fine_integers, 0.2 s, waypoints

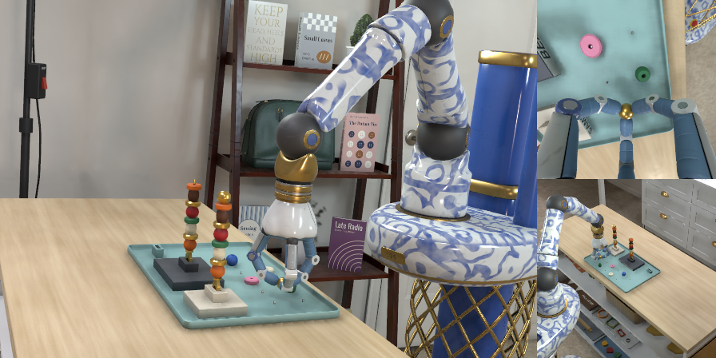R 549 70 28, 0 -1 -100, -44 90 0, 17, tips 0 -17 132, 14 8 132, -14 8 132. Camera 1315 866 406, -66 -73 -18, -75 65 9
54882,6997,2771,7090,-30567,82,1670,0,-1676,13203,1436,825,13196,-1373,766,13230

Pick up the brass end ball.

55468,5594,7162,7444,-30483,89,201,0,-1370,13058,1060,629,12992,-939,511,12953
